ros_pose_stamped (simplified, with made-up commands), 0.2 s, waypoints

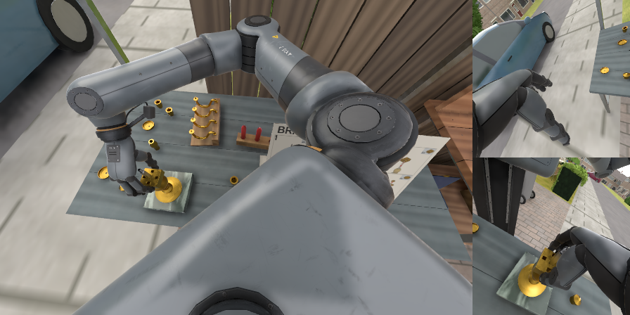R 364 60 161, -12 -12 -99, -72 69 0, 45, tips 17 16 123, 26 77 125, 6 77 124, -14 43 57. L 346 498 409, 0 0 -100, -100 0 0, 96, tips 17 13 122, 29 -106 123, 6 -107 125, -18 -107 121. Base. Head -39 64. Camera 98 -38 591, 34 -27 -90, -63 -78 0
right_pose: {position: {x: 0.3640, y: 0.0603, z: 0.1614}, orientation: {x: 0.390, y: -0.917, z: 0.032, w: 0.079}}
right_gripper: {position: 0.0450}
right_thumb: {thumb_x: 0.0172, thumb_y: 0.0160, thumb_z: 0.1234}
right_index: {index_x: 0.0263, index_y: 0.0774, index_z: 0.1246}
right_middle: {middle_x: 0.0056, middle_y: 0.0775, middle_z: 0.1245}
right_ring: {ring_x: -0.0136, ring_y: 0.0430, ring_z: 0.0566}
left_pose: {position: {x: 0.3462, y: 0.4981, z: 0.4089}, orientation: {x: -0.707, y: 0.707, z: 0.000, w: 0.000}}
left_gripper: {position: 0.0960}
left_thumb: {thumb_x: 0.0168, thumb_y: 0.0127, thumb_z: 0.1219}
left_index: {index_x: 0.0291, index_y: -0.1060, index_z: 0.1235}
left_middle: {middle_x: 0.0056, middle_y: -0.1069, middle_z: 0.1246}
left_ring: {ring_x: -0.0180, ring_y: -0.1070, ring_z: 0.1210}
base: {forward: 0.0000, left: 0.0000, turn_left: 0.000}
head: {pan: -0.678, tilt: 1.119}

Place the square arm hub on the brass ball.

right_pose: {position: {x: 0.3640, y: 0.0603, z: 0.1514}, orientation: {x: 0.389, y: -0.917, z: 0.032, w: 0.078}}
right_gripper: {position: 0.0309}
right_thumb: {thumb_x: 0.0202, thumb_y: 0.0479, thumb_z: 0.1152}
right_index: {index_x: 0.0244, index_y: 0.0587, index_z: 0.1214}
right_middle: {middle_x: 0.0056, middle_y: 0.0612, middle_z: 0.1198}
right_ring: {ring_x: -0.0134, ring_y: 0.0426, ring_z: 0.0566}
left_pose: {position: {x: 0.3457, y: 0.4980, z: 0.4089}, orientation: {x: -0.707, y: 0.707, z: 0.000, w: 0.000}}
base: {forward: 0.0000, left: 0.0000, turn_left: -0.001}
head: {pan: -0.673, tilt: 1.118}
